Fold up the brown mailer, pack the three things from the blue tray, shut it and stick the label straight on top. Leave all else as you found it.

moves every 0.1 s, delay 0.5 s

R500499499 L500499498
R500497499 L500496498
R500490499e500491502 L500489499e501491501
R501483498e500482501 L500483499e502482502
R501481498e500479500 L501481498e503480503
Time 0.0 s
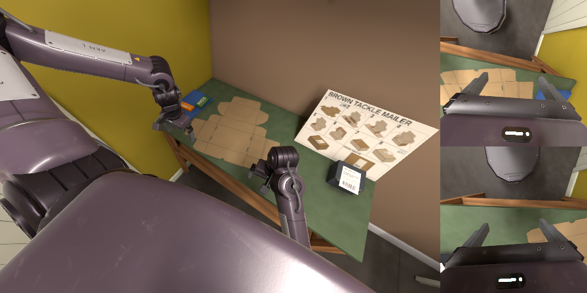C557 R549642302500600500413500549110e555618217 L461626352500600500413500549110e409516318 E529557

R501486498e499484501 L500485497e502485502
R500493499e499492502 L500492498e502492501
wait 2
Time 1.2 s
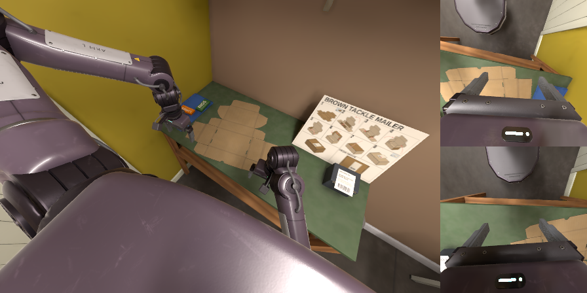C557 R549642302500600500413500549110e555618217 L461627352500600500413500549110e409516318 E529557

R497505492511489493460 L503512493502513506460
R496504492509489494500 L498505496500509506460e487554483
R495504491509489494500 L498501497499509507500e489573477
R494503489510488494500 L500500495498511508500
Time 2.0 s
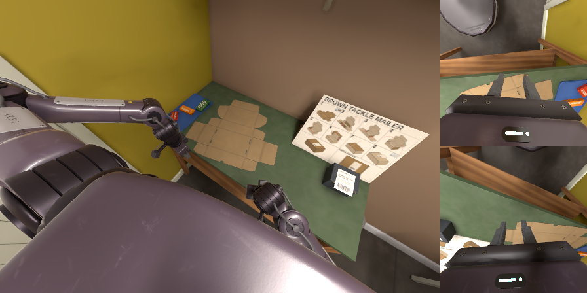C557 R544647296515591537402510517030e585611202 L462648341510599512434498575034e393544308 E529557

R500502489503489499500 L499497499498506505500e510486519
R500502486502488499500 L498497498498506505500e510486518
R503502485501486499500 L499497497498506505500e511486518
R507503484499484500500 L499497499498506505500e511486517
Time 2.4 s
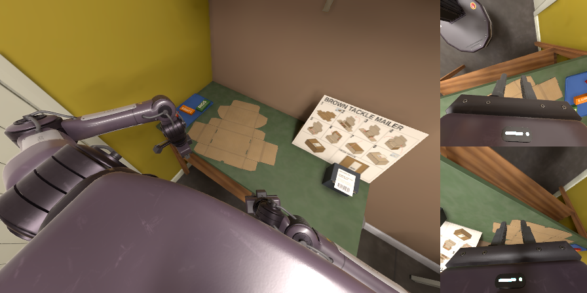C557 R543649291514585551401516500030e609595213 L464648341499600507449493586030e397566307 E529557

R509504485497483500500e513480476 L500497499497506505500e512486518
R511503487495483500500e511487466 L501496498497507505500e515486518
R512504488493484500500 L501496497496509506500e519483520
R513504492491485499500 L500496497495511507500e522482521
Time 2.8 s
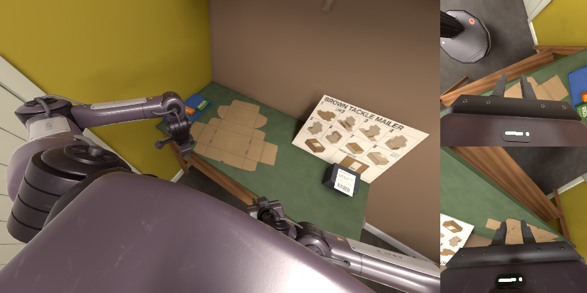C557 R543649287506582557403519483030e620576228 L463647340491600504459493591030e402561315 E529557

R514504496489486497500 L499496498495513507500e522483519
R514505499487488495500 L498498496494514507500e523487517
R513506500486489494500 L499502491493515504500e515491511
R513505501486489493500 L499507486494516499500
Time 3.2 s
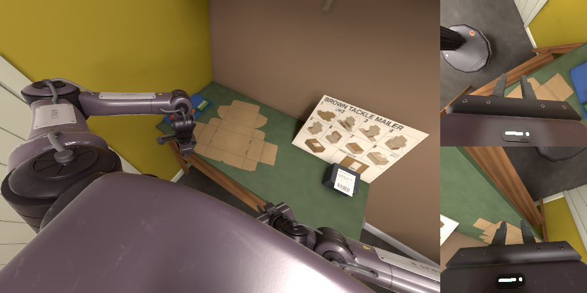C557 R547651282492585552411517458030e625565222 L463646340484599501470494595030e407555323 E529557

R512505502487490492500 L499513480496514493500
R511505503487491492500 L500518477498511487500
R511505503486491492500 L500519477501508484500
R511505504486491493500 L500519478503506483500
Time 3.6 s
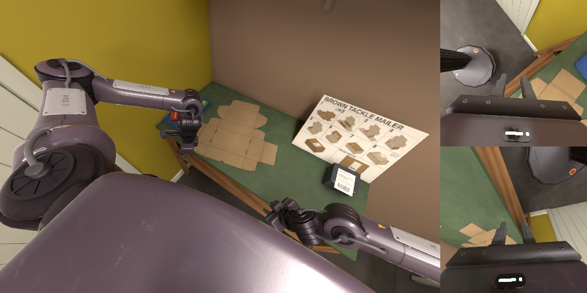C557 R553653280487593534422512438030e626559223 L463645339473596497490500600030e416547330 E529557

R508504503490494495500 L501514484503504488500
R504501501495497497500 L501506493502502494500
hold
R502500499
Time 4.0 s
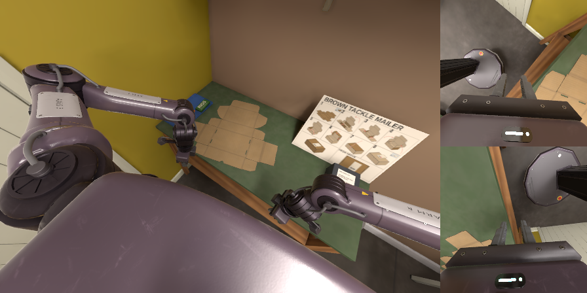C557 R559656282494599512433505426030e623557238 L463652331486599496511505599030e411548326 E529557

L501499498
hold
hold
hold
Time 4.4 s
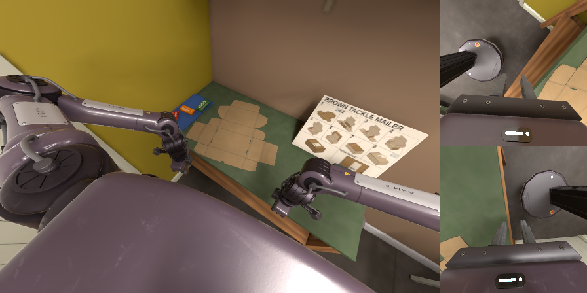C557 R562657283500600499440499420030e619556248 L463657326500600500516500599030e401548317 E529557

hold
R500500498 L500498498
hold
R501499498 L500499498
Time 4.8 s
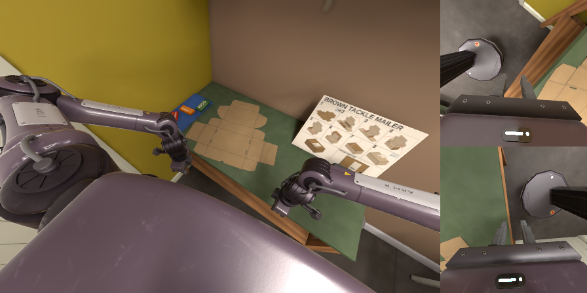C557 R562657283500600499440499420030e618556248 L463657326500600500516500599030e400548317 E529557

hold
hold
B501500500
B506503500
R500500499 B515508501
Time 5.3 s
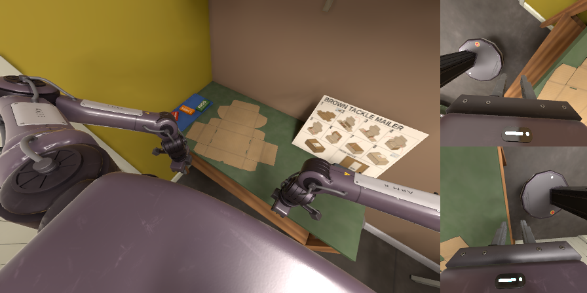C557 R562657283500600499440499420030e618556248 L463657325500600500516500599030e400548316 E529557

B526514502
B535518503
B541522503
L500501502 B544524503
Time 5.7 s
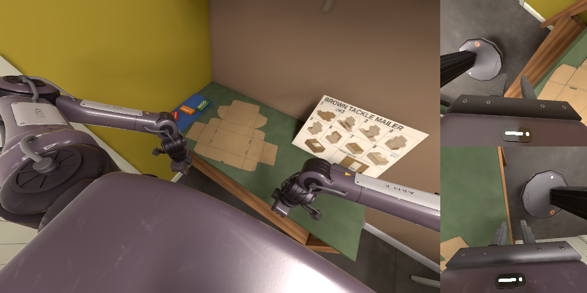C557 R562657283500600499440500420030e619556248 L463657325500600500516500599030e400548316 E529557

B545524503
B544523504
B541521503
B535518502
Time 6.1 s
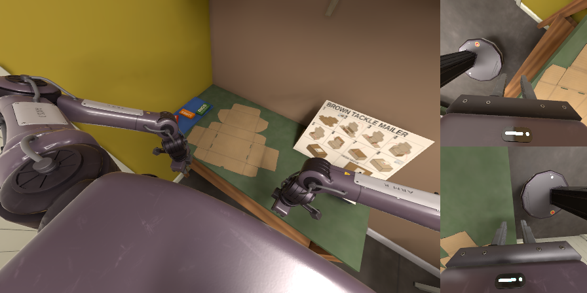C557 R562657284500600500440500420030e618556250 L463657327500600500516500599030e400548319 E529557

B527514502
B518510502
hold
hold
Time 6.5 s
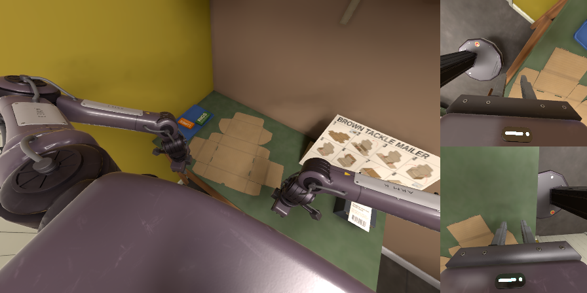C557 R562657283500600499440499420030e618556247 L463657325500600500516500599030e400548316 E529557

hold
hold
hold
hold
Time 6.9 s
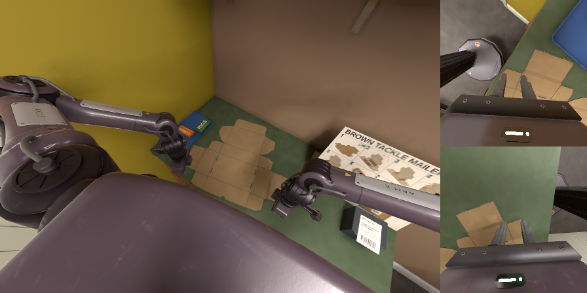C557 R562657282500600499440499420030e618556246 L463657324500600499516501599030e400548314 E529557

hold
hold
hold
hold
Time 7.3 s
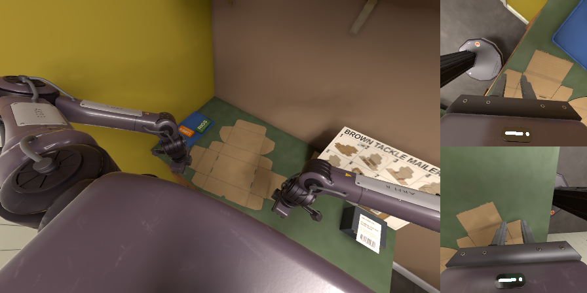C557 R562657283500600500440500420030e619556249 L463657325500600500516500599030e400548318 E529557

E499500
E485497
E458492
E428485
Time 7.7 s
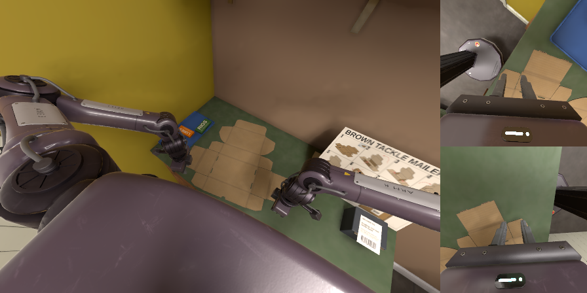C557 R562657283500600499440499420030e618556248 L463657325500600500516500599030e400548316 E529557

E411482
E413482
E438487
hold
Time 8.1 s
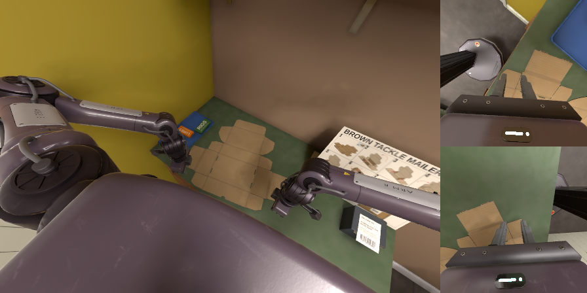C557 R561657284500600499441500419030e618556250 L462657325500600500515500599030e399548315 E528557

hold
hold
hold
hold
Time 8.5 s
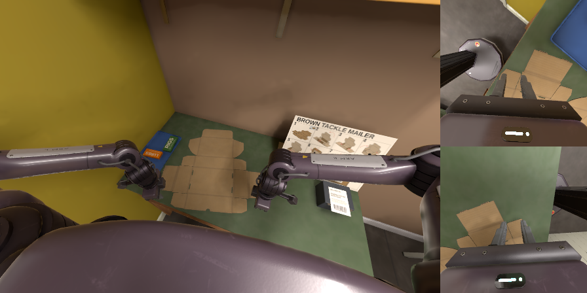C553 R542658299500600499471500404030e607557286 L435658304500600500481500598030e379549274 E509553

hold
R498514500500493500500 L501514500500507500500
R496529502500486500500 L501528502500513500500
R495534503500484500500 L500533503500515500500
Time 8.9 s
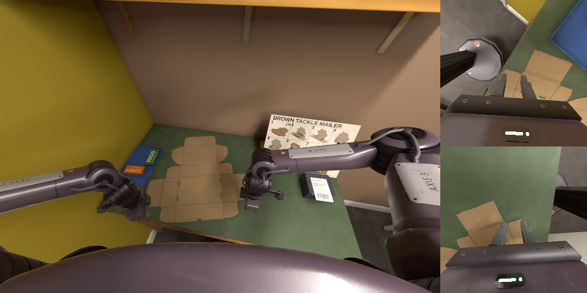C551 R534658302500600499482500402030e601557297 L427659296500600500470500595030e375550259 E502552

R495533503501484501500 L500533503501516500500
R495533501501484501500 L501533502501516500500
R496531500501486500500e484512504 L502530501501514500500
R497523500500492500500 L502522500500509500500
R498514500500497501500 L502513500
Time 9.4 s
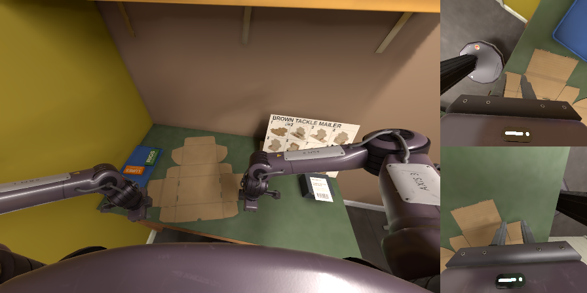C551 R533665303501600499493499400030e598561298 L427665296500600500479501598030e376552263 E502552

R494506498 L507505499
R490503497 L512503499
R487503497 L515503500
R487503497 L515502500
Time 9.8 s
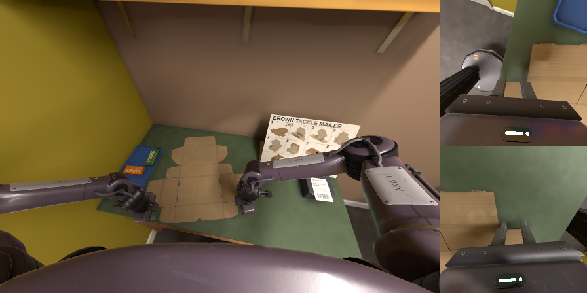C551 R531680304500600500516500401030e591567299 L427680297500600500503500600030e380557270 E502552

R489500497 L513500500500500498500
R491498497500501502500 L511497503500501498500
R494497496500505502500 L514497516500506497500e508498516
R499497494500510503500 L517497531500511497500e514499525
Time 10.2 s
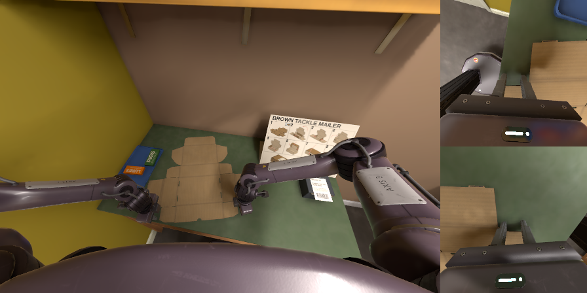C551 R529683305501600500519500402030e588569301 L428683298499600500505500600030e381560274 E502552

R501497494500512504500 L521497541500514497500
R501497496500511504500 L520497537500514497500
R505498496500506503500 L509498524501509497500
R508498496500502503500 L497498509
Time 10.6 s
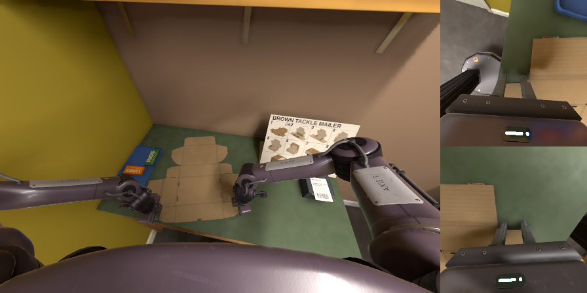C551 R528683305502600501518500402030e587570301 L429683298498600500505500600030e382560275 E502552

R507501497 L493501501
R503504498 L497504498
R500504499
hold
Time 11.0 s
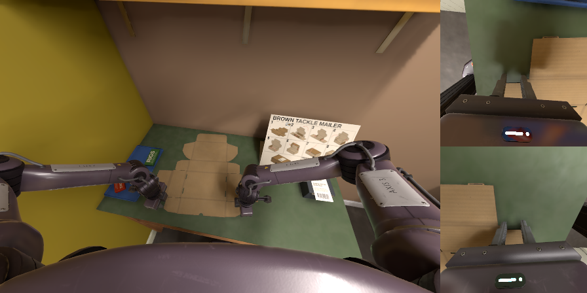C551 R531683303503600500503500400030e592570298 L432682311498600500519501598030e389560285 E502552

hold
R495503500e492501504 L506502498
R490502501 L512501497
R487502501 L514501497
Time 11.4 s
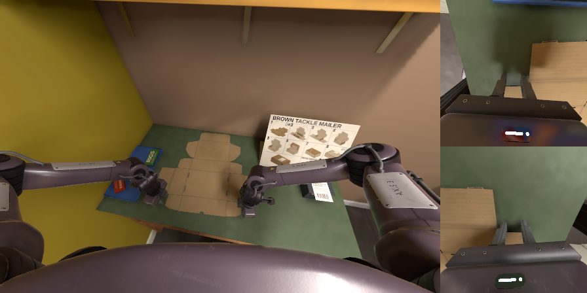C551 R534683302500600500499500400030e595570296 L432683315500600501525499597030e388560284 E502552

R489501501501500501500 L509501498501500499500
R489499500508499501500 L509499498508500498500
R489496500515501501500 L510496498515500496500
R488494500517506502500 L511494498516495495500
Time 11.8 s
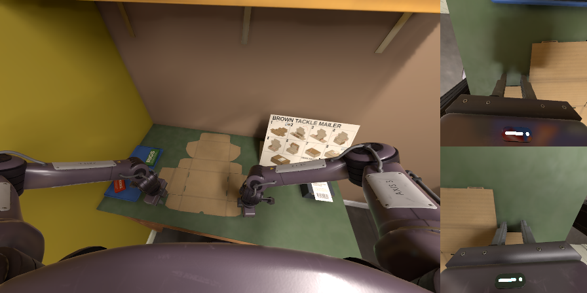C551 R534683302501600500499500400030e594570298 L432683316499600500525500597030e389560285 E502552

R487492500515511503500 L512492498513490494500
R487487501509514505500 L513486498508487493500
R487481501504514507500 L514481498502486492500
R483477502502509509500e506493500 L519478497499492491500
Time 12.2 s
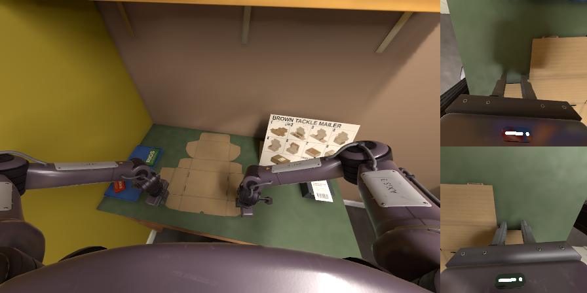C551 R532683303502600502500502400030e592570298 L433683315498600502524498597030e388561284 E502552

R478476503500503510500e506489502 L525477497498498490500
R468480505500500512500e503492502 L534481497497501489500e500494503
R460487506499498513500e499498502 L541488496496503488500e504499510
R461498505498495513500e497502501 L541498496495505488500e508504514
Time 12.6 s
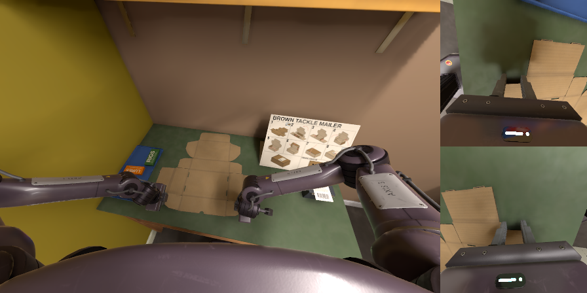C551 R531679302506597523485523404030e593573297 L435679315500597524509476597030e382559275 E502552

R463508504497492512500e495506500 L538508495494508489500e512509519
R469517502496491509500e489509501 L533516495494509493500e516513525
R475521501496492506500e485511503 L526521495495508496500
R484522500496495503500e486512501 L517522496496504498500
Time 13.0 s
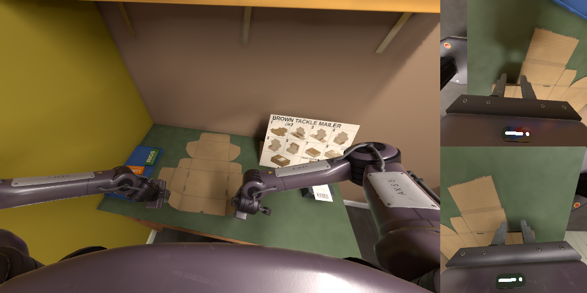C551 R525670304497597523477522405030e594570298 L441670314509597522500478598030e380556273 E502552

R491518500e489510500 L510518497
R497509499e494505500 L505509498499500500500
R502499498 L500500499
R510485497 L491484500
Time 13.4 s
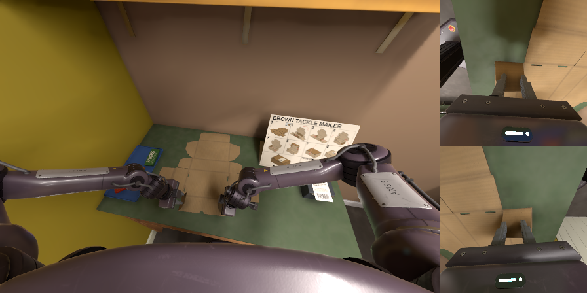C551 R506673306477596517484513402030e591572298 L459673312527596510509487599030e386560280 E502552

R522470497500500499500 L479469502501500501500
R534467496499500493500 L468467503501500507500
R541474496498500488500e512476503 L462474505501500512500
R541486509498500490500e512479501 L465485518501501511500
